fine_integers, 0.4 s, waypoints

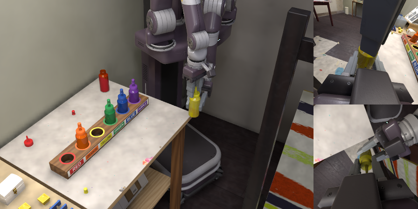R 338 -250 158, 0 -1 -100, -8 100 -1, 32. L 348 -252 96, 52 -82 -25, -84 -54 1, 42. Base. Camera 1146 -1083 997, -61 49 -62, 63 78 0
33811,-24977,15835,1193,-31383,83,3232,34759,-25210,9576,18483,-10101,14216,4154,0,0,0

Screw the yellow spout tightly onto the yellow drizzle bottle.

33787,-24966,15839,1196,-31461,68,4432,34729,-25227,9557,18549,-10152,14148,3584,-1,6,0
